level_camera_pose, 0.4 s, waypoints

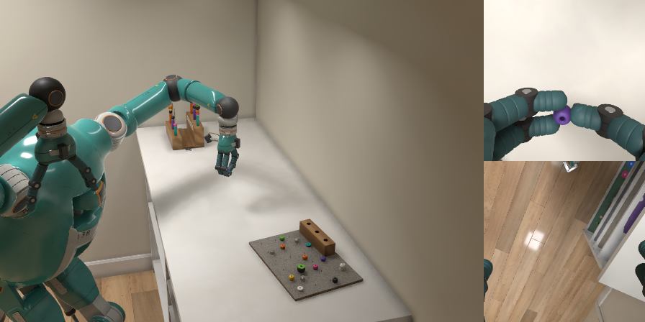R -402 606 1102, -1 100 0, 72 0 69, 126, tips 0 -75 146, 12 74 147, -12 74 147. L -43 848 1689, 0 100 0, 43 0 90, 4, tips 0 13 129, 12 -6 130, -12 -11 131. Base. Camera 1772, 0 43 90, 100 0 0
R400652526499600500572500569126t500500500i500500500m500500500 L489712672500600500543500590004t500500500i500500500m500500500 B500500500

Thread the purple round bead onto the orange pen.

R400652525 L482708694500600500543500590000t500498499i500501499m500504498
